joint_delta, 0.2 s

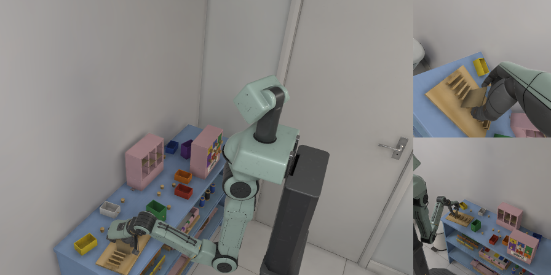R joints -17 -4 124 -20 -83 -4, 521 57 85, 6 -33 -94, 98 18 0, 39, tips 19 16 149, 19 97 150, 8 52 89, -14 49 80. Torso joints 666. Base. Camera -113 918 1375, 27 -77 -57, -92 -38 8

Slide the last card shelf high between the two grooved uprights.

R500500500500500500484t500504500i500495500m500500500r500500500
